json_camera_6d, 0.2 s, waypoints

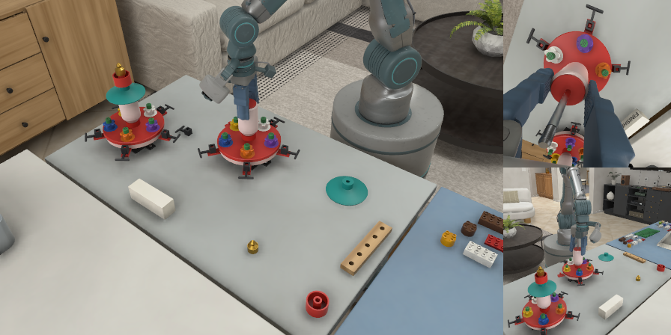R -20 -144 1240, 4 74 67, -35 64 -68, 54. Base. Camera 1640, -3 -74 -67
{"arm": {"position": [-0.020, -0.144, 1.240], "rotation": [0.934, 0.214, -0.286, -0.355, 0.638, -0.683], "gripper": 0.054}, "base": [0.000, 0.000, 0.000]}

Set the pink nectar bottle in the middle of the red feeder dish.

{"arm": {"position": [-0.030, -0.148, 1.247], "rotation": [0.652, 0.497, -0.573, -0.758, 0.450, -0.472], "gripper": 0.045}, "base": [0.000, 0.000, 0.000]}
